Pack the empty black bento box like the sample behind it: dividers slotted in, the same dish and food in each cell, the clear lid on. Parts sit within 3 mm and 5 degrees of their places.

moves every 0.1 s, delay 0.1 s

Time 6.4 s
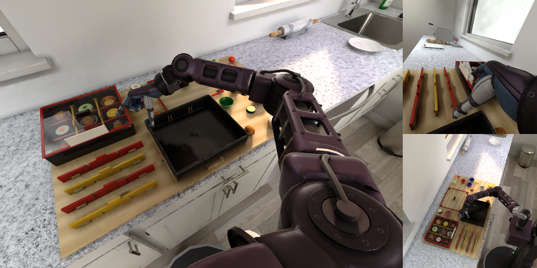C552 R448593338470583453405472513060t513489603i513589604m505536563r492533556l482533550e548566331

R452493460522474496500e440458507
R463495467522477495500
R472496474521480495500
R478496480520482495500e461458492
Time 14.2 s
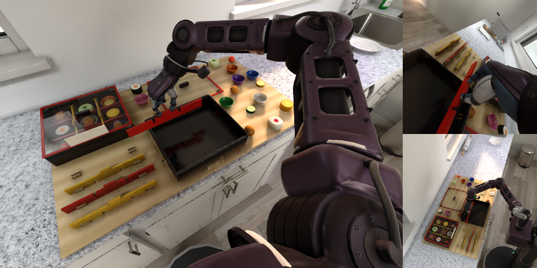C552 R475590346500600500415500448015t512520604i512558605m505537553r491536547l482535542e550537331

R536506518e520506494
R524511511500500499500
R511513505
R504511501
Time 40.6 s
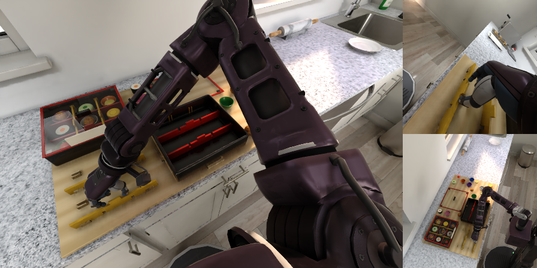C552 R444612288500600500415500448026t513513604i512566605m505536563r492534556l482533550e510530329

hold
R500500499
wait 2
Rt500505500i500495500
hold
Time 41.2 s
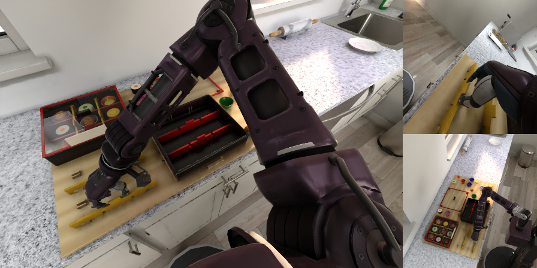C552 R444612288500600500415500448026t513513604i512566605m505536563r492534556l482533550e510530329

Rt500505500i500495500
Rt500504500i500496500
Rt500504500i500496500
Rt500504500i500496500
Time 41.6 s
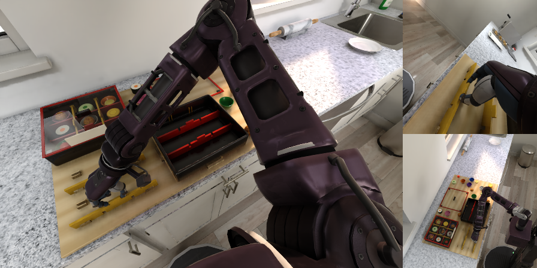C552 R444612288500600500415500448017t513519604i512560605m505536562r492534556l482533550e510530329

Rt500501500i501498500
Rt500505499i501494499m500500499r500500498l500500499
Rt500510498i501490498m500500497l501500498
Rr500500497
Rt501511498i501489498m500500497l501500498
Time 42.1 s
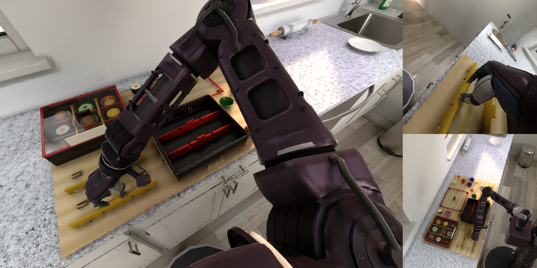C552 R444612288500600500415500448015t513520604i513559605m505536561r492534554l482533549e510530329

R499498499m500500497r500500498l500500498
R499494499r499500498l500500498
R499488499m500500497r499500498l500500498e506499501
R500481498e511497502
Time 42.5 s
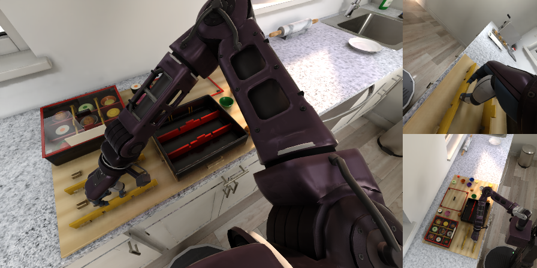C552 R444611288500600500415500448014t513520605i513558606m505536557r492534552l482533547e510529329

R501476498m500500497r500500498l500501498
R500472499500503500500
R499471499500509500500
R500475500500515500500m500501499r500501498l500501499
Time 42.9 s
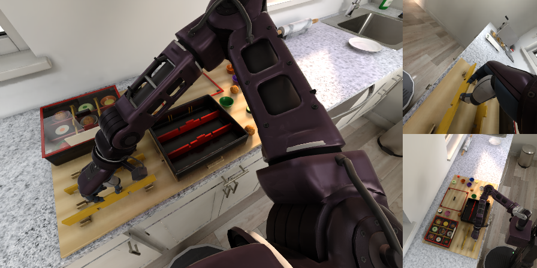C552 R444603288500600500414500448014t513520605i512558606m505536554r492534549l482534545e514526329

R502482501500519500500
R505489505500521500500e511492499
R508493510500521500500
R511494515500521500500
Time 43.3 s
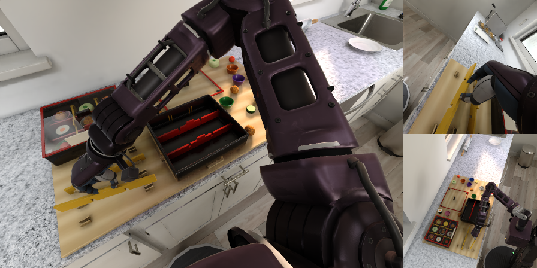C551 R445595289500600501405500469015t513520605i512558606m505537553r492535548l482535544e518521328

R515495518500521500500
R518495522500520500500
R522496526500520500500
R525497532500520499500
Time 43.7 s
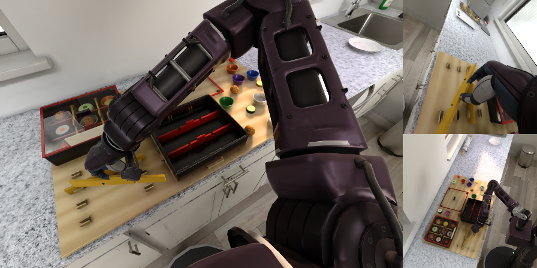C552 R451593297500600500400500496015t513520605i512558606m505537553r492535548l482535544e527522329

R529498536500521499500e541504499
R529499537500520499500e541503497
R528499534500518500500e538505495
R525499531500518500500e534506495
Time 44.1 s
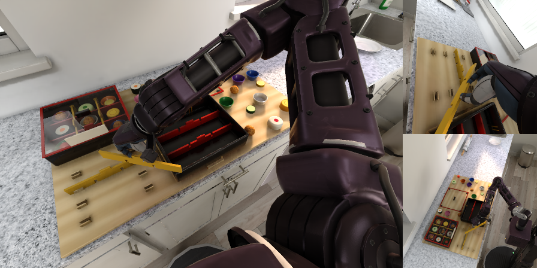C552 R461593310500600500403500523015t513520605i512558606m505537553r492535548l482535544e542524329

R523499528501519499500e527505495
R521500527501520499500e522505495
R521500527501521499500e521505495
R521500527500521500500e523511496
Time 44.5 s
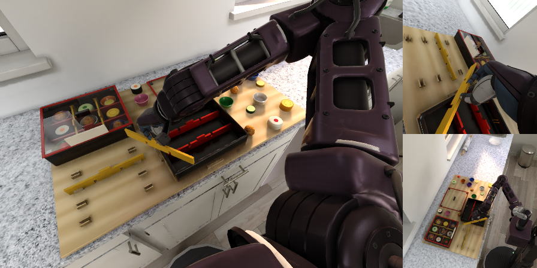C552 R470593322500600500412500547015t513520605i512558606m505537553r492535548l482535544e553526327

R521499526500521500500e522516497
R522500527500520500500e520513495
R522501527501520499500
R519503524501518499500
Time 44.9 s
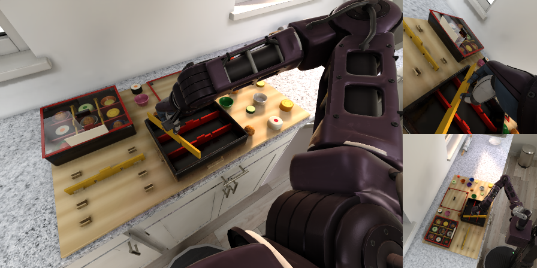C552 R479593332500600499428501569015t513520605i512558606m505537553r492535548l482535544e561531326

R513505517501516500500
R506507508500512500500
R502506503500508500500
R500503500500504499500
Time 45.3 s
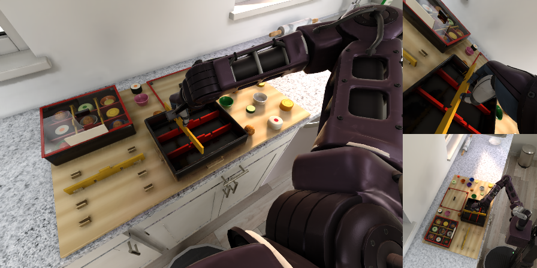C552 R485594340500600500444500583015t513520605i512558606m505537553r492535548l482535544e564533325

hold
hold
R499500499
hold
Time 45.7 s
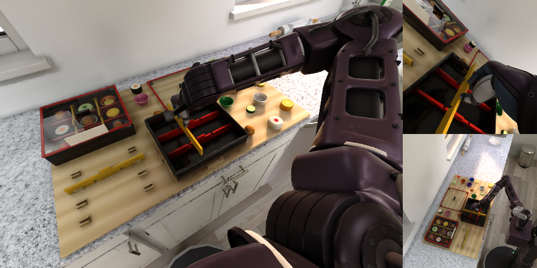C552 R485595340501600500447501585015t513520605i512558606m505537553r492535548l482535544e563533325

Rr500501499l501499501
hold
hold
Rl501499501
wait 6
R499501498499501500500
R499503497499501499500
R499504498499500499500
R499504499
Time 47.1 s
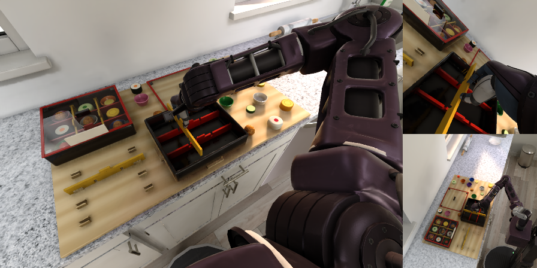C552 R485596340501600499448502585015t513520605i512558606m505537553r492536547l483533545e562533326

R499503500
R498503500
R498502501
hold
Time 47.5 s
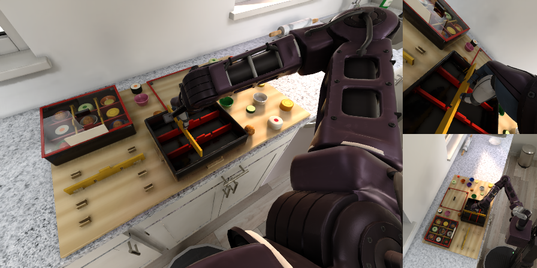C552 R485598340502600498448502585015t513520605i512558606m505537553r492536547l483533545e562534326

R499501500501500501500
R499501499502500501500
R500502498502500501500
R500502498502500501500
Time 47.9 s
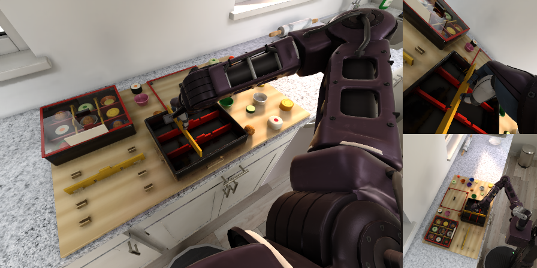C551 R484598340501600499447501585015t513520605i513557606m505537553r492536547l483533545e561534326

hold
R500501498501500501500
R500502498
R500503498
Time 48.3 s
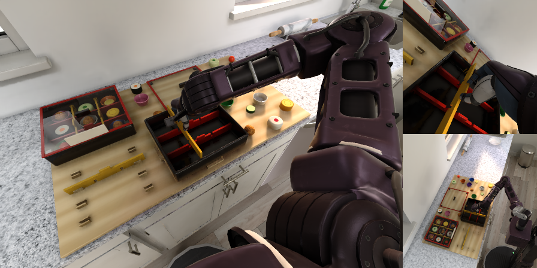C552 R485599340500600501447499585015t513520605i513558606m505537553r492536547l483533545e562535326

hold
hold
hold
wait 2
R499503499
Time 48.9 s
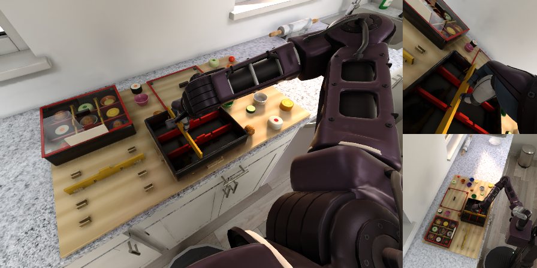C552 R485600340499600501448499585015t513520605i513558606m505537553r492536547l483533545e562536326

R498506500
R499508500
R499506500
R499505499
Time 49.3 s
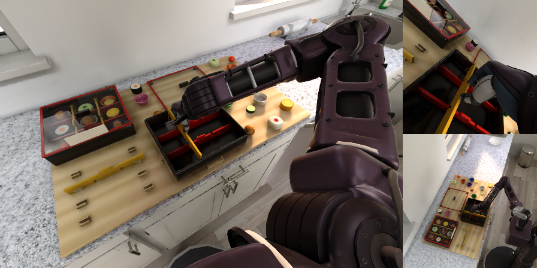C551 R485602340499600501447499585015t513519605i513557606m505537553r492536547l483533545e562537327

R499504499
hold
R500501500
R500501499
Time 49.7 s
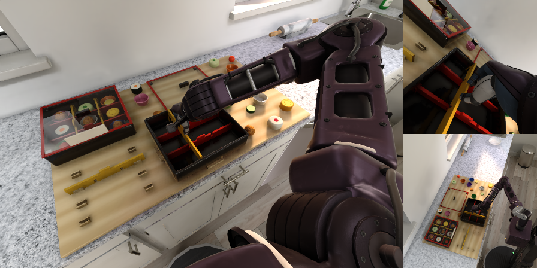C552 R485603340499600501447499585015t513520605i513557606m505537553r492536547l483533545e562538327

R499501499
R499501499
R499501499
hold
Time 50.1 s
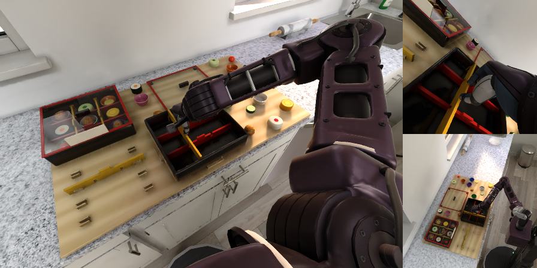C552 R485604340499600501447499585015t513520605i513557606m505537553r492536547l483533545e561538327

hold
R499500499
hold
hold
hold
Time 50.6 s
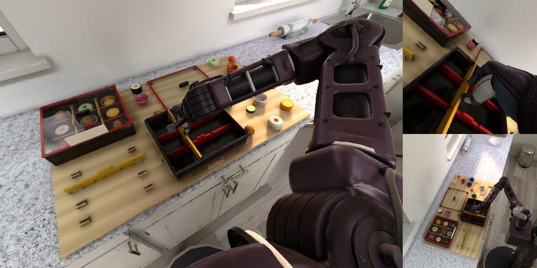C552 R485604340499600501447499585015t513520605i513557606m505537553r492536547l483533545e561538327

R499502499499500500500
R499504500499500499500
R499506500
R499505499
R499504499
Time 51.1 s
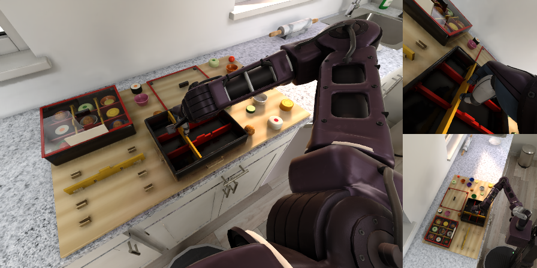C552 R484606340500600500447500585015t513519605i513557606m505537553r492536547l483533545e561539327

R499503500
R499502500
R499502500
R499503499
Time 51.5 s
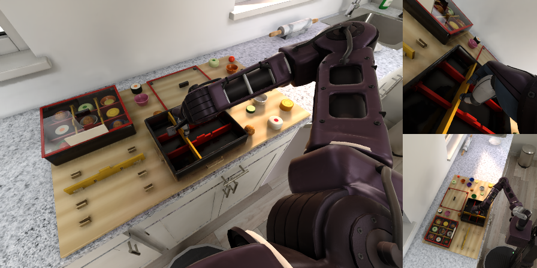C551 R484607340500600500448500585015t513519605i513557606m505537553r492536547l483533545e560539328

R499505499e502510500
R499507499e502509501
R499509500
R499510500i501495499l500499501
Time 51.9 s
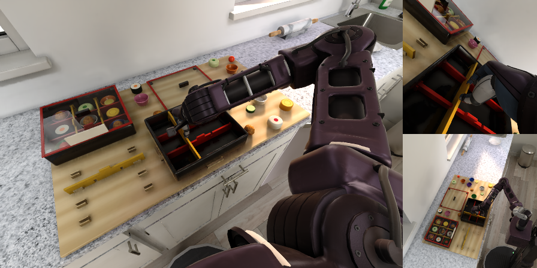C551 R484607340500600501447499585016t513518605i512556605m505537553r492536547l483533545e560541328

R499512500
hold
hold
hold
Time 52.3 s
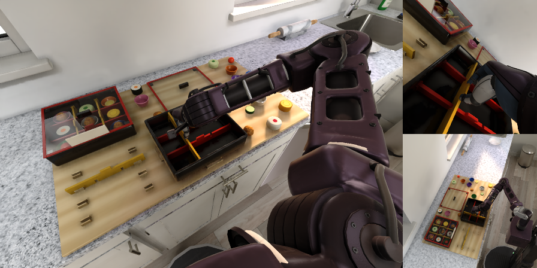C551 R484609341499600502448497585016t513518605i512556605m505537553r492536547l482532546e560543329

Ri500497500
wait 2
R499502500496501498500
R498495501495501498500
R498494502
hold
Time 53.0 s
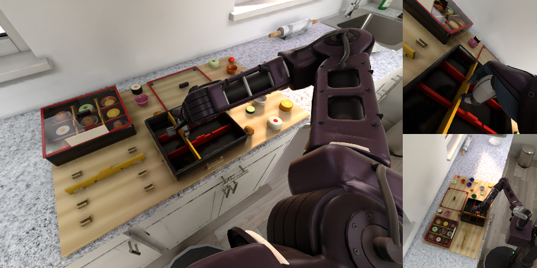C551 R484607340500600498448501586015t513520605i512558605m505537553r492536547l482532546e561542328

Ri501494499
R499501499
R499503500t501510498
R499504500i501494499
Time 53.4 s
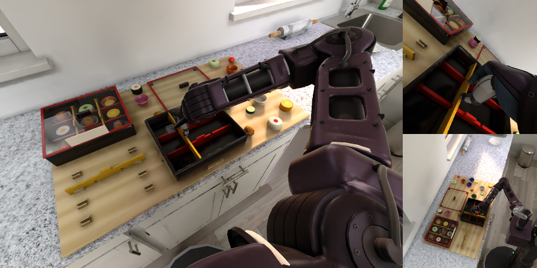C551 R484607340500600498448502586015t513520605i512559605m505537553r492536547l482532546e561541328

R499504500i501495499
R499505500
R499505500
hold
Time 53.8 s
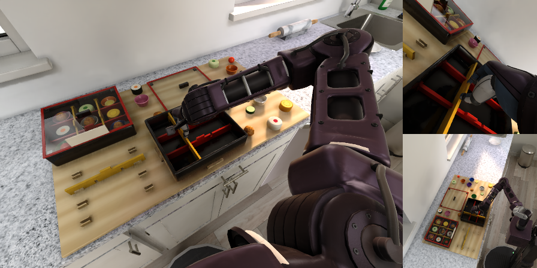C551 R484608340500600498448501586015t513520605i512558605m505537553r492536547l482532546e560542328

Ri501497500
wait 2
R499501500499500500500
R499498500498501501500
R499498500
R500499501
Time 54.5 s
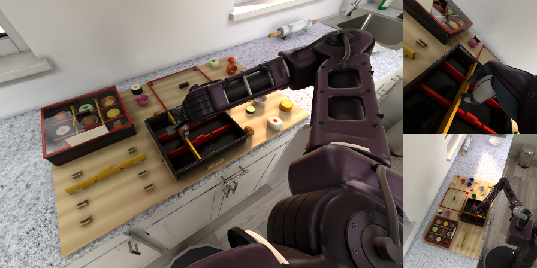C551 R484608340499600497449502586015t513521605i513559606m505537553r492536547l482532546e561542328

R500501500
R500501499
hold
R499500498
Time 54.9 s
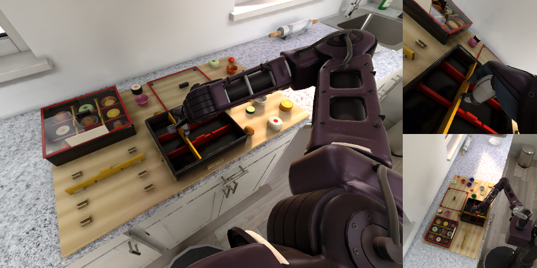C551 R485608340499600497449502586015t513521605i513560606m505537553r492536547l482532546e562542328

R498500498
hold
R497500499
R498500500
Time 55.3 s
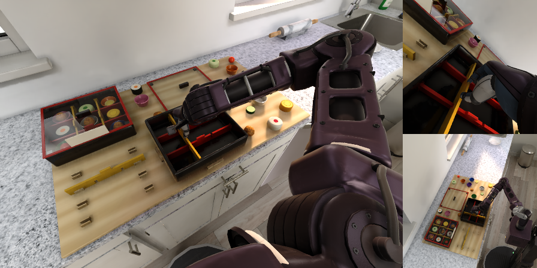C552 R484608340499600497449502586014t513522605i513561606m505537553r492536547l482532546e561542328

R498500501
hold
R499501501
R500501501
R500502500
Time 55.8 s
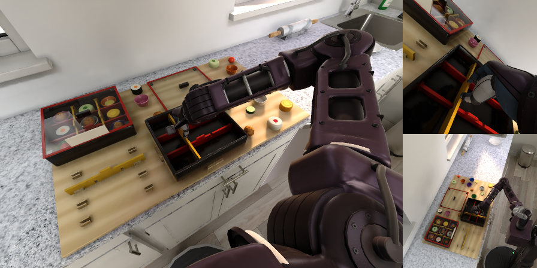C551 R484608340499600497449502586015t513522605i513560606m505537553r492536547l482532546e561542328

R499503500
hold
hold
R499503500t501506499i501496500
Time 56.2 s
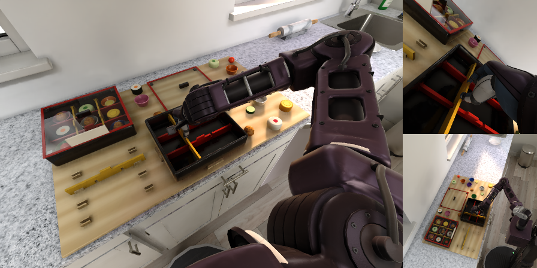C551 R484608340499600497449502586014t513522605i513560606m505537553r492536547l482532546e561543328

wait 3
R500498499502500502500i500497500
R500494498503501504500
R500494498
hold
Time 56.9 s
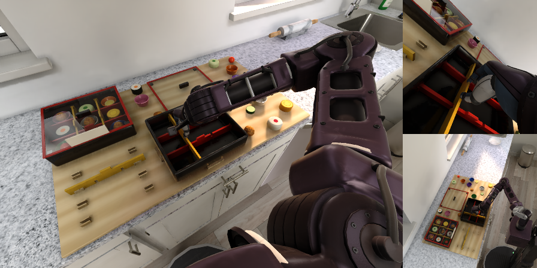C552 R485608340497600498449500586015t513522605i513561607m505537553r492536547l482532546e563543327

hold
R499501499
R500502499
R500503499
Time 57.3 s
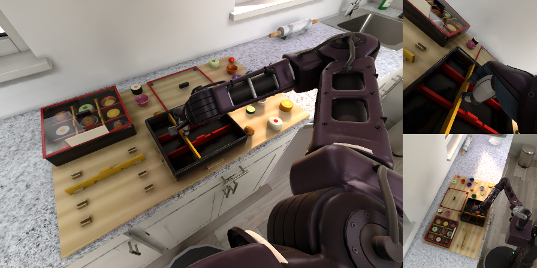C552 R484607339495600499450498586014t513522605i513562607m505537553r492536547l482532546e563543327

R499504499
R499505499
hold
hold
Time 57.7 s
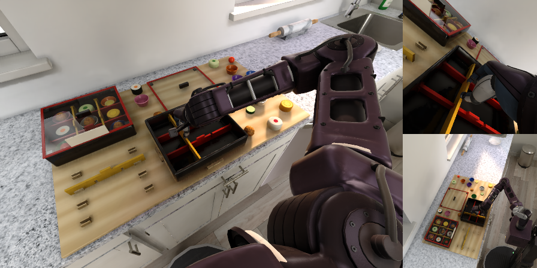C551 R484608339495600499450498586014t513523605i513562607m505537553r492536547l482532546e563544327

hold
hold
Ri501496500
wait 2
R500499499501500502500
R501496498503501504500
hold
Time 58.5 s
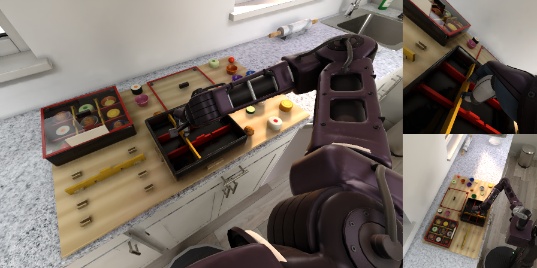C551 R485608340495600500450497586014t513523604i514562607m505537553r492536547l482532546e563544327

R500499499
R500501499i500496500
R501501499
R501500498
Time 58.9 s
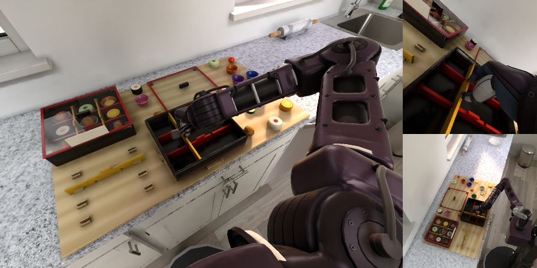C552 R485608339492600502451494587014t513523604i514562607m505537553r492536547l482532546e565545326

R500500497
R498500497
R497500497
R497500498e498497501
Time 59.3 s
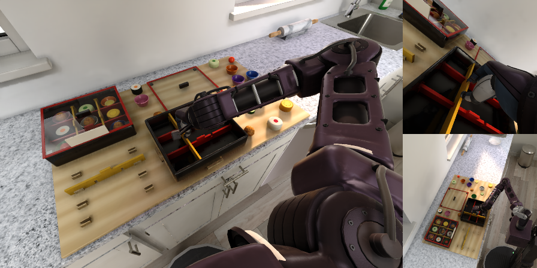C552 R485608339491600502451494587014t513524604i513563608m505537553r492536547l482532546e565545326

R497500500e498496501
R498500501
R499500501
R500500501
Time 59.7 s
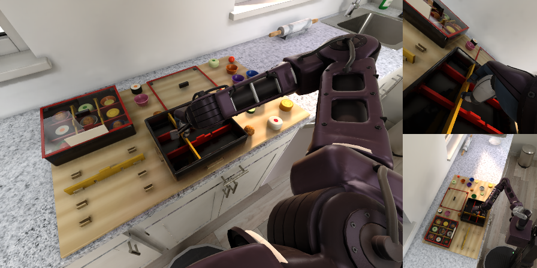C552 R484607339492600502451494587014t513523604i513562608m505537553r492536547l482532546e564544327

R501501501
R500502499
R499503498
hold
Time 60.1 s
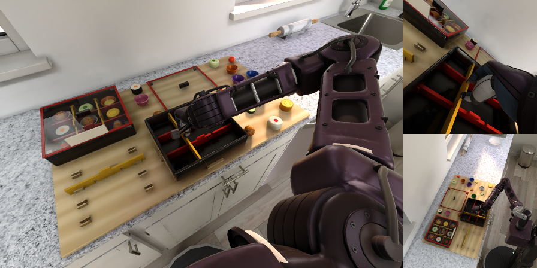C551 R485608339492600502451494587014t513523605i513562608m505537553r492536547l482532546e564544326

hold
hold
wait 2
R501500499499500504500
R503501498499500506500
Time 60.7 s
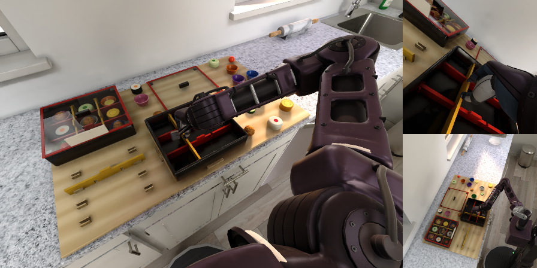C552 R485608339492600502451494587014t513523604i513562608m505537553r492536547l482532546e564544326

R503504498499501505500
R501506498
R499506498
R499505498500500500500
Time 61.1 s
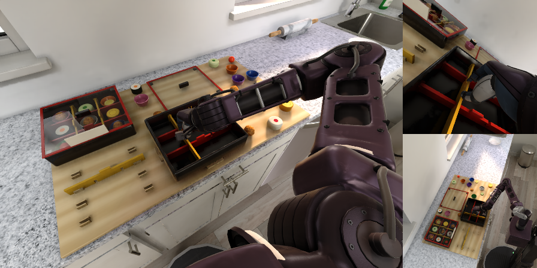C552 R485610339486599501452492587013t513525604i513564608m505537553r492536547l482532546e567546325

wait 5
Rt500502500i500497500
Rt500499500i500499500
Rt500498500i500502500
Rt500496500i500504499
